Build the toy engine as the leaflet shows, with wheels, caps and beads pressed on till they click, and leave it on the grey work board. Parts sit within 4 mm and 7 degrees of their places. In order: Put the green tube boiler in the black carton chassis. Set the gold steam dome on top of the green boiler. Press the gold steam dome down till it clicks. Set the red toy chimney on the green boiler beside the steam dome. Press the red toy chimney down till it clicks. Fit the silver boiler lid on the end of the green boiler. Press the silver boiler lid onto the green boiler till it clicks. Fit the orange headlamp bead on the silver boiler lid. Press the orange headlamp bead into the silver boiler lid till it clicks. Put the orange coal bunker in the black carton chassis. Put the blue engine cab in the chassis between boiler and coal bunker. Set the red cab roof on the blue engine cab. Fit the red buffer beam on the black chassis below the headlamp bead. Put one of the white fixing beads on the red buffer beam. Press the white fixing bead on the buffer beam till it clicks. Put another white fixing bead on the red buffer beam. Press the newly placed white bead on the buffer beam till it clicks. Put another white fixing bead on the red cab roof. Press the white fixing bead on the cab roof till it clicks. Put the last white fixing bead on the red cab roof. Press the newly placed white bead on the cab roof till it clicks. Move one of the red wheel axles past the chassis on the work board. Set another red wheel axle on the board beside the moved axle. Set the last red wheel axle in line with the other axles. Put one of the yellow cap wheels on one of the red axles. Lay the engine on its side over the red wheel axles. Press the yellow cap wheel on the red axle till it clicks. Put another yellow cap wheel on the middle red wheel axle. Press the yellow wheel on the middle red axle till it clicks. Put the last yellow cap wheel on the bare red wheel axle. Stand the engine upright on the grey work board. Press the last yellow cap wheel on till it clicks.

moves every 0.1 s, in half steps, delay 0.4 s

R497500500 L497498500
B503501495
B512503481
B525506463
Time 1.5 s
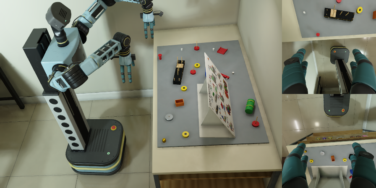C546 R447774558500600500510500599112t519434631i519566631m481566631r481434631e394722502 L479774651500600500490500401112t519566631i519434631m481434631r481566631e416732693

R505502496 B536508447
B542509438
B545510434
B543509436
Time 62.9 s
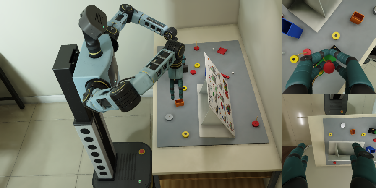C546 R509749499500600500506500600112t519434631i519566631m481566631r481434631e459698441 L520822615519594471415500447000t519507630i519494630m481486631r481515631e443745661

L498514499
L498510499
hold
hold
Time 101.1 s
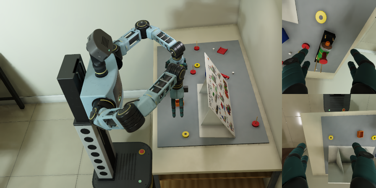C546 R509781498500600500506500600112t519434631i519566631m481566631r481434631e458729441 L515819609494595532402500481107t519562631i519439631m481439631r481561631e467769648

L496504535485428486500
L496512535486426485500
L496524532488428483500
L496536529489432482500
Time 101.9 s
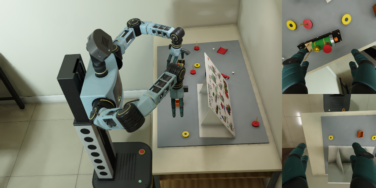C546 R509781499500600500506500600112t519434631i519566631m481566631r481434631e458729441 L514818620492600505448500414110t519563631i519437631m481437631r481564631e454770657

L497520500
L498508499
hold
hold
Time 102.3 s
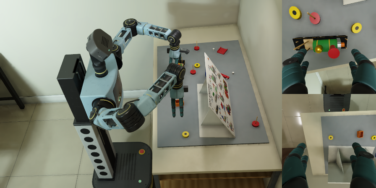C546 R509781499500600500506500600112t519434631i519566631m481566631r481434631e458729441 L514826623499600500474500403110t519563631i519437631m481437631r481564631e448771659

hold
L498502499
L498506499501500498500
L497518500
L496528499
L496538499
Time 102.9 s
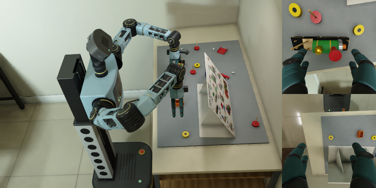C546 R509781499500600500506500600112t519434631i519566631m481566631r481434631e458729441 L514828623500600500477500403110t519563631i519437631m481437631r481564631e447771660

L498544499t500494500i500506500m500506500r500494500
L498538499t500488500i500512500m500512500r500488500
L498528499500498500500t500488500m500512500
Lt500494500i500511500m500511500r500489500
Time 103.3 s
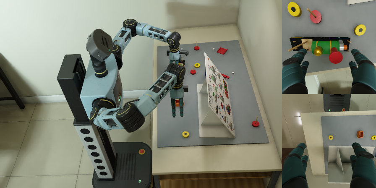C546 R509781499500600500506500600112t519434631i519566631m481566631r481434631e458729441 L514830623500600500477500403110t519563631i519437631m481437631r481564631e447772660

L497508500500500500500t500496501i500507502m500504501r500496501
Lt500483503i500527503m500522502r500478502
Lt500467500i500549497m500543495r500457496
Lt500456496i500563487m500555485r500445486
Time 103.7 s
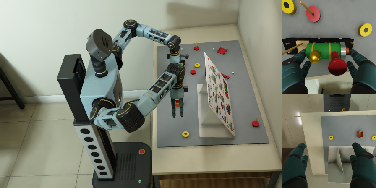C546 R509781499500600500506500600112t519434631i519566631m481566631r481434631e458729441 L514836623500600500478500403096t519556631i519443631m481446631r481554631e447773660

L498506499i500562487m500543485r500457486
Lt500493500i500508499m500469501r500530500
Lt500492500i500509500m500458506r500541505
Lt500490500i500511500r500539504
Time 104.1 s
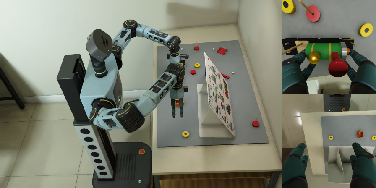C546 R509781498500600500506500600112t519434631i519566631m481566631r481434631e459729441 L514837623501600500478500403093t519555631i519445631m481465633r481535633e447773660

Lt500488501i500514501
Lt500487501i500516501
Lt500486501i500518501
Lt500485501i500520501
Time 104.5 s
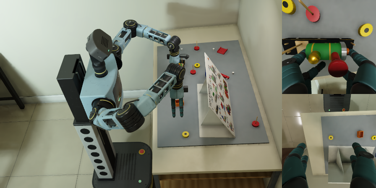C546 R509781498500600500506500600112t519434631i519566631m481566631r481434631e459729441 L514837623501600500478500403094t519554630i519444630m481473631r481527631e447773660

Lt500484501i500521501
L497502500t500483502i500523502
Lt500482502i500525502
Lt500481502i500526502
Lt500480501i500528501
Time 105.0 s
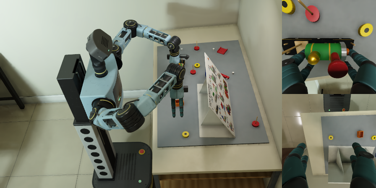C546 R509781498500600500506500600112t519434631i519566631m481566631r481434631e459729441 L514837623500600500477500403093t519553630i519444629m481453631r481547631e447773660

L498500499500500500500t500479501i500530501
Lt500478501i500531501
Lt500477501i500533501
Lt500476501i500535501
L498498499500500500500t500475500i500536500
Lt500474500i500538500
Lt500473500i500540499
Li500541499
Lt500481503i500534503m500490500r500510500
L498500499t500487505i500528506m500485500r500515500
Lt500489505
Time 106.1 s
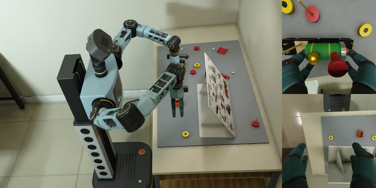C546 R509781499500600500506500600112t519434631i519566631m481566631r481434631e458729441 L514837623500600499477499403092t519552631i519444630m481453631r481547631e447773660

Lt500490504i500526505
Lt500490503i500524505
Lt500490503i500522504
Lt500491502i500520504
Lt500492502i500519503
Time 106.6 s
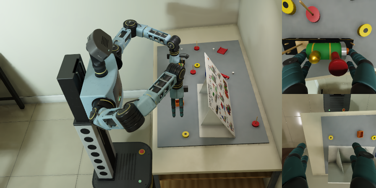C546 R509781499500600500506500600112t519434631i519566631m481566631r481434631e458729441 L514836623501600499478499403094t519555633i519445632m481442632r481559631e447773660

Lt500493501i500517502
Lt500494501i500516502
Lt500495500i500514502
Lt500495500i500513501
L498498499500500500500t500496500i500511501
L498498499t500497500i500510501
Lt500497500i500507501
Li500504500
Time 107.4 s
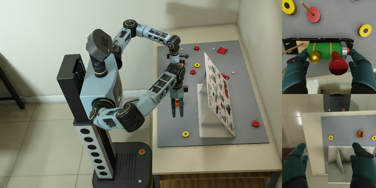C546 R509781499500600500506500600112t519434631i519566631m481566631r481434631e459729441 L514836623501600499478500403095t519557633i519446634m481438631r481562631e446773660

Lt500497501i500502500
Lt500500501i500498500m500498500r500502500
Lt500502501i500496500
Li500495500m500498500r500502500
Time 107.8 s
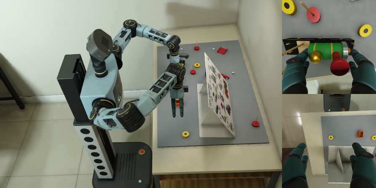C546 R509781499500600500506500600112t519434631i519566631m481566631r481434631e458729441 L514836623501600499478500403096t519559631i519447634m481438631r481562631e446773660

Lt500502500i500494499
Lt500503499i500493498
hold
hold
L497494498502500501500i500498499
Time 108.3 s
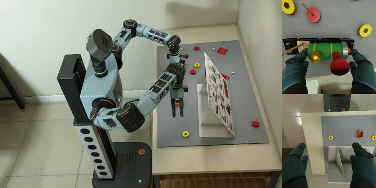C546 R509781499500600500506500600112t519434631i519566631m481566631r481434631e458729441 L514836623501600499478500403102t519561632i519443633m481436631r481564631e446773660

L497484498
L496458495502504501500
L497432490501508498500
L497410470499522494500
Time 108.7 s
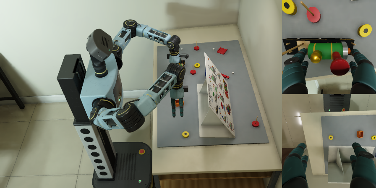C546 R509781499500600500506500600112t519434631i519566631m481566631r481434631e458729441 L514836623501600499478500403110t519564631i519437632m481436631r481564631e446773660

L497402448497536490500t500495500i500506500m500506500r500494500
L497412418494550488500t500489500i500512500m500512500r500488500
L499430392492560487500t500489500r500488500
L499456372491566486500t500489500i500511500m500511500r500489500
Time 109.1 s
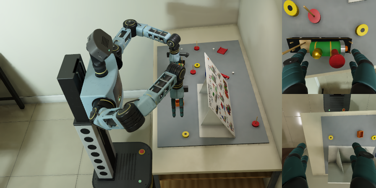C546 R509781499500600500506500600112t519434631i519566631m481566631r481434631e458729441 L514831623501600500476500403111t519564631i519436631m481436631r481564631e446772660

L498478359488568486500t500489500i500511500m500511500r500489500
L499498352485568486500t500489500i500511500m500511500r500489500e565502466
L498514349484568488500t500501500i500501500m500501500r500499500
L499528352484568488500t500491499i500516499m500516499r500484499
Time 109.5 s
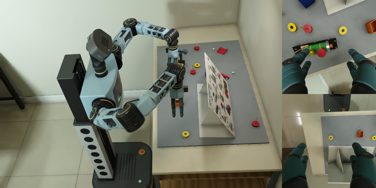C546 R509781499500600500506500600112t519434631i519566631m481566631r481434631e458729441 L514817612507600497454500411093t519555632i519445631m481445631r481555631e449770659

L500540357483568490500t500496500i500504500m500504500r500496500
L501558368482564491500t500496500
L500572383482560494500t500499500m500498500r500502500
L498584406484552495500t500500499
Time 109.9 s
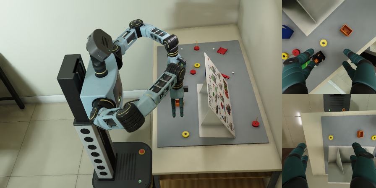C546 R509781499500600500506500600112t519434631i519566631m481566631r481434631e458729441 L515815588511598487424500435072t519544632i519456631m481455631r481545631e460771654

L499586432485544496500
L497572458488532496500
L500554477492520497500
L499530492t500500501
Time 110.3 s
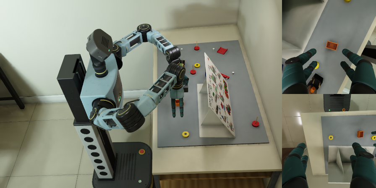C546 R509781498500600500506500600112t519434631i519566631m481566631r481434631e458729441 L515823566508596474406500467064t519540631i519461631m481460631r481540631e470775645

hold
hold
hold
hold
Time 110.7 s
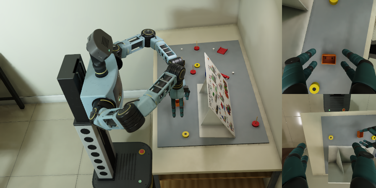C546 R509781498500600500506500600112t519434631i519566631m481566631r481434631e458729441 L515835557504594467401500488064t519540630i519460631m481460631r481540631e474781641

hold
hold
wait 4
L498510499
L498522499
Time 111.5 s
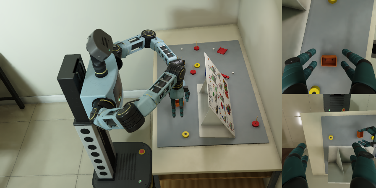C546 R509781498500600500506500600112t519434631i519566631m481566631r481434631e458729441 L515837556504594466401500489064t519540631i519460631m481460631r481540631e474782641

L498536499
L498544499t500495500i500505500m500505500r500494500e502512494
L498538499t500489500i500511500m500512500r500488500e502510494
L499528502t500488500i500511500e500504500
L497514500t500489500i500512500m500512500r500489500
L497506500t500498499i500504499m500504499r500496499
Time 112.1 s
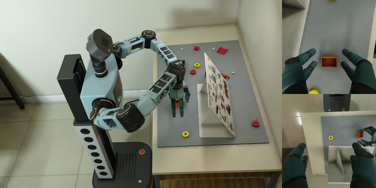C546 R509781498500600500506500600112t519434631i519566631m481566631r481434631e458729441 L515840556504594466401500489064t519540631i519460631m481460631r481540631e474783640

Lt500497498i500507498m500508498r500491498
Lt500496498i500509497m500513497r500486497
hold
Lm500513497r500487497
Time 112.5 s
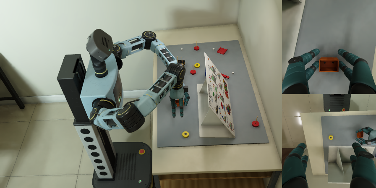C546 R509781498500600500506500600112t519434631i519566631m481566631r481434631e458729441 L515845556504594466401500489042t519528632i519470632m481469632r481531632e474784640

hold
hold
L500492500
L499482502
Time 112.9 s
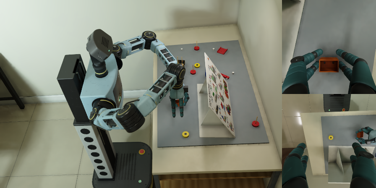C546 R509781498500600500506500600112t519434631i519566631m481566631r481434631e458729441 L515845556504594466401500489029t519524630i519479629m481469631r481530631e474784640

L501464506500494500500
L504448515502482501500
L512432534502464501500
L520422553502448501500
L531420576502432501500
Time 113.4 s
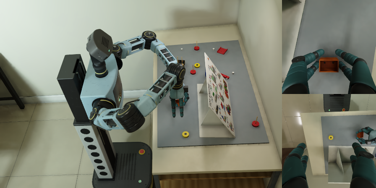C546 R509781498500600500506500600112t519434631i519566631m481566631r481434631e458729441 L515844556504594466401500489026t519523629i519481629m481469631r481530631e474784640

L536420592502424501500
L540424603502420501500
L540428610502418501500
L538434616501416498500
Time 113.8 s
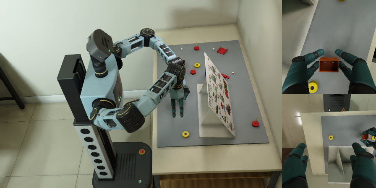C546 R509781498500600500506500600112t519434631i519566631m481566631r481434631e458729441 L517835561509594468404500473026t519523629i519481629m481469631r481530631e472780643

L536436619501416498500
L530440620501416498500
L527444620501416498500
L523450620501418498500
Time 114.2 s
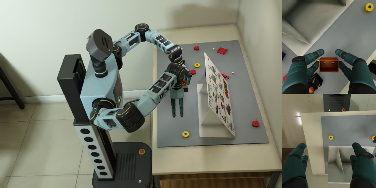C546 R509781498500600500506500600112t519434631i519566631m481566631r481434631e458729441 L524822577521595475424499435026t519523629i519481629m481469631r481530631e464775650

L520454617501418498500
L514460615501420498500
L509466614502420497500
L504474615502418497500
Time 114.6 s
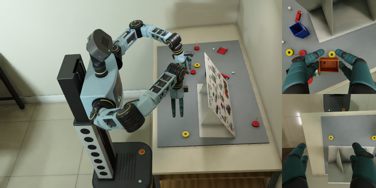C546 R509781499500600500506500600112t519434631i519566631m481566631r481434631e458729441 L529812597530594487462499407026t519523629i519481629m481469631r481530631e457772655

L499480614502416497500e480490507
L496490612502416497500
L491500608503416500500
L486518605503416500500
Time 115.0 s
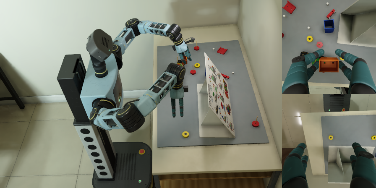C546 R509781499500600500506500600112t519434631i519566631m481566631r481434631e458729441 L532806616534594502507499400026t519523629i519481629m481469631r481530631e452770658

L482534597503416500500
L480560587502418501500
L478582573502422501500
L479600554502432501500
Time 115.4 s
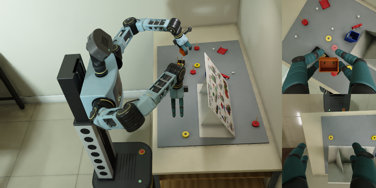C546 R509781499500600500506500600112t519434631i519566631m481566631r481434631e458729441 L532803635531594517551499414026t519523629i519481629m481469631r481530631e448769659

L481606536502442501500
L487598518499458502500
L491584506499470502500
L493562500498480499500
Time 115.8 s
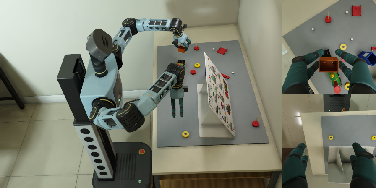C546 R509781499500600500506500600112t519434631i519566631m481566631r481434631e458729441 L529812650519594529585500447026t519523629i519481629m481469631r481530631e447770660

L495542496500488500500
L495522496
hold
hold
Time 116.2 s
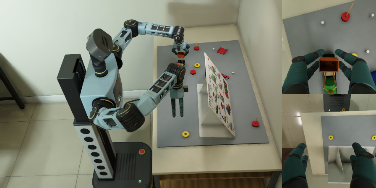C546 R509781499500600500506500600112t519434631i519566631m481566631r481434631e458729441 L527828655509594533596501472026t519523629i519481629m481469631r481530631e448773659

hold
hold
hold
hold
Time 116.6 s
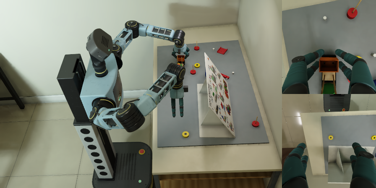C546 R509781499500600500506500600112t519434631i519566631m481566631r481434631e458729441 L526834655507594533597501477026t519523629i519481629m481469631r481530631e449774659

hold
hold
hold
hold
L498498496
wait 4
L498496499498500499500
hold
L498496499497500500500
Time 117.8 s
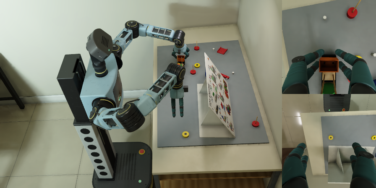C546 R509781499500600500506500600112t519434631i519566631m481566631r481434631e458729441 L526834655507594533597501477026t519523629i519481629m481469631r481530631e449774659

L498498499497500500500
L500502497
L500508497
L497514498
L497516498
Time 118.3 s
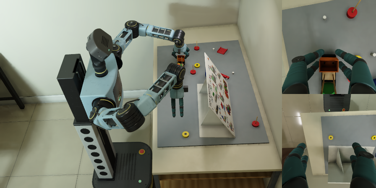C546 R509781499500600500506500600112t519434631i519566631m481566631r481434631e458729441 L526834655507594532597500477026t519523629i519481629m481469631r481530631e449774659

L498514499
L498512499
hold
hold
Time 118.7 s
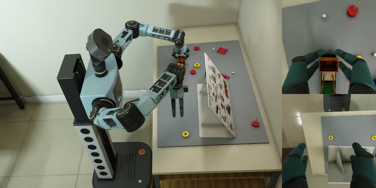C546 R509781499500600500506500600112t519434631i519566631m481566631r481434631e458729441 L526835655507595531597500477026t519523629i519481629m481469631r481530631e449775659

hold
hold
hold
Lt500501501i500499501m500511498r500489498
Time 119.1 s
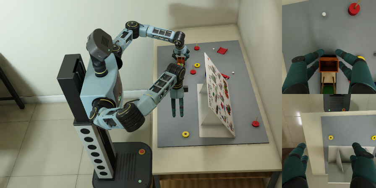C546 R509781499500600500506500600112t519434631i519566631m481566631r481434631e458729441 L526837655507595531597500477026t519523629i519481629m481469631r481530631e449775659

Lt500506501i500492502m500504499r500496499
Lt500512501i500485502m500497500r500504500
Lt500512501i500484502m500494500r500506500
Lm500494500r500506500
hold
Lm500498500r500502500
Lt500501500
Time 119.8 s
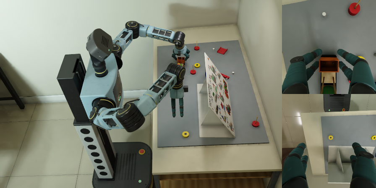C546 R509781499500600500506500600112t519434631i519566631m481566631r481434631e458729441 L526837655507595531597500477042t519530631i519473630m481468631r481532631e449775659

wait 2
L498490499
L500480497500502500500
L502464494504510498500
L507452488510520497500t500504500i500496500m500497500r500504500
L521444476518538493500
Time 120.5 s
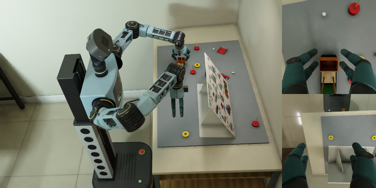C546 R509781499500600500506500600112t519434631i519566631m481566631r481434631e458729441 L526837655507595531597500477056t519536631i519464631m481463631r481537631e449775659

L536446459523552490500t500503500m500497500r500503500
L553450442524564488500e523490492
L567456428521570486500
L578464419517572488500
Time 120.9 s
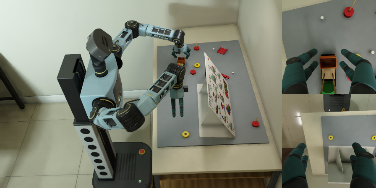C546 R509781499500600500506500600112t519434631i519566631m481566631r481434631e459729441 L527832654510594533596500471059t519538631i519463631m481462631r481538631e449774659

L584472411512572487500
L588480406510572487500
L589486402506572489500
L590496400503570492500
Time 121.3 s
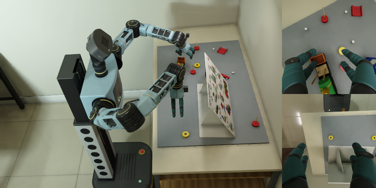C546 R509781499500600500506500600112t519434631i519566631m481566631r481434631e458729441 L537824645529588538580500440063t519540631i519460631m481460631r481540631e451773658

L588506403500568497500
L579516414499560502500
L564522431498552506500
L546524452497536508500
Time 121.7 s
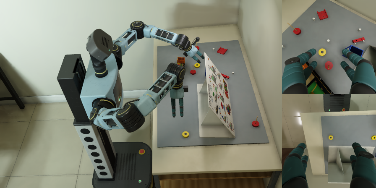C546 R509781499500600500506500600112t519434631i519566631m481566631r481434631e458729441 L552821630547584527549500413063t519540631i519460631m481460631r481540631e458773654

L529520472497522508500
L514512485496512505500
hold
hold
